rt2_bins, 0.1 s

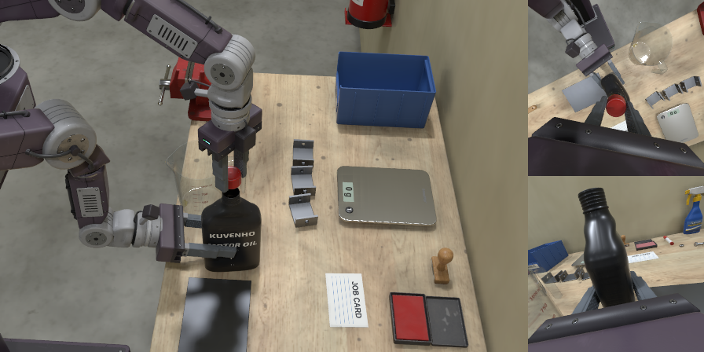R 533 50 80, 95 16 -28, 16 -99 0, 57. L 541 52 263, -1 0 -100, 62 78 0, 38. Camera 615 -766 1145, -1 68 -73, 100 5 3

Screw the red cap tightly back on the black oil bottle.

0 128 128 128 128 128 128 145 128 128 124 128 128 128 190
